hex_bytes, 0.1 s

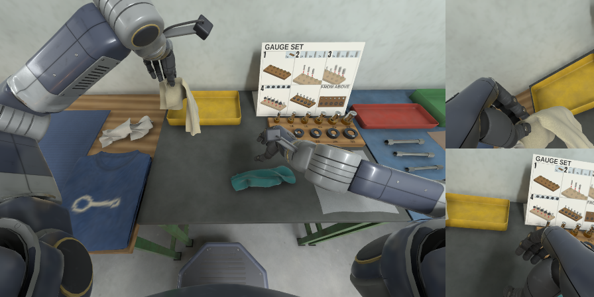R 111 417 297, -45 87 21, 29 -8 95, 50, tips 15 14 124, 21 79 125, 4 79 125, -12 79 121, -27 82 109. L -141 270 427, -5 99 14, 18 15 -97, 0, tips 16 -36 125, 22 -50 126, 3 -51 125, -13 -47 122, -28 -49 109. Base. Head 0 54. Camera 582, 0 81 58, 100 0 0

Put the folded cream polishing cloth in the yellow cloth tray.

8A081A8317D689285C7AC8008008008008008008008008008008008008008008008098047F87FF7ED79FFFF800800800800800800800800800800800800800800800800800800800800
